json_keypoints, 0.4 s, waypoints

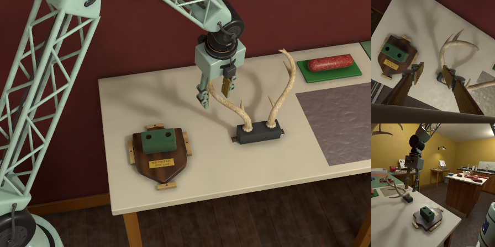R 728 234 193, 5 19 -98, 99 10 7, 68. Camera 188 -734 1312, 27 60 -75, 90 -43 -2
{"arm": {"points": [721.8, 211.5, 311.1, 684.6, 229.5, 190.2, 771.8, 238.0, 196.6]}}

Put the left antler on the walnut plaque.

{"arm": {"points": [768.0, 208.0, 275.3, 739.2, 214.7, 151.0, 815.8, 254.9, 166.4]}}
